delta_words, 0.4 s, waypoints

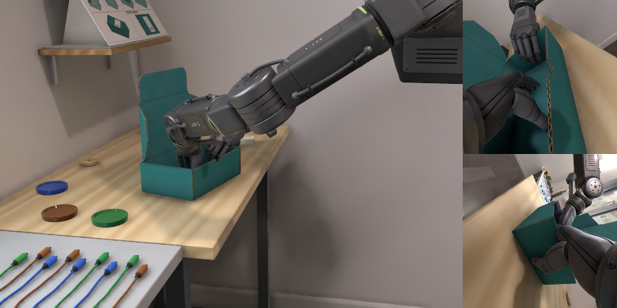R -45 420 1375, -48 88 -2, -37 -22 -90, 5, tips 13 32 103, 17 50 103, 3 48 105, -11 50 102, -23 52 91. L -101 427 1258, -5 100 2, -6 2 -100, 81, tips 14 11 103, 18 -89 104, 3 -90 105, -11 -90 102, -24 -88 86. Base. Camera 1221, -1 28 96, 100 3 0

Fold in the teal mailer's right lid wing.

R right 1 up 1 near 1 tipaway 0 open 5t500498499i500502500m500504500r500504500l500503500 L left 2 down 14 away 2 cw 1t498498500i500500500m500500500r500500500l500500500 B500500500
